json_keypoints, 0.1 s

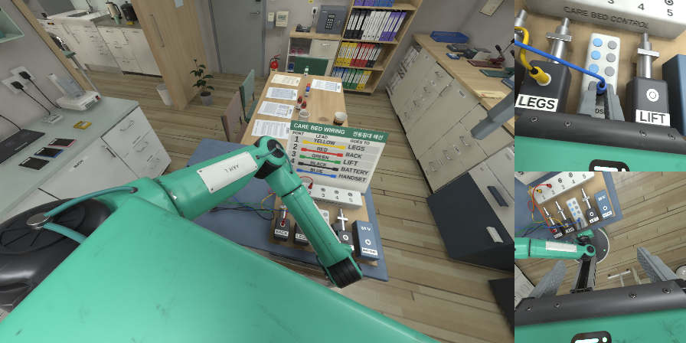R 437 -247 588, 0 0 -100, 0 -100 0, 110. L 427 -121 64, 68 14 -72, 20 -98 -1, 13. Base. Head 24 52. Camera 123 29 745, 56 25 -79, 41 -91 0
{"right": {"points": [437.3, -246.7, 707.6, 437.0, -181.6, 587.7, 437.0, -311.6, 587.5]}, "left": {"points": [346.1, -137.8, 151.0, 430.6, -136.9, 64.3, 424.2, -105.0, 64.5]}, "base": [0.0, 0.0, 0.000], "head": [0.420, 0.907]}

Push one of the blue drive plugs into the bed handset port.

{"right": {"points": [437.7, -247.0, 707.5, 437.4, -182.0, 587.6, 437.4, -312.0, 587.4]}, "left": {"points": [345.2, -136.9, 139.0, 428.0, -130.6, 51.8, 424.1, -110.6, 51.9]}, "base": [0.0, -0.1, 0.000], "head": [0.418, 0.907]}
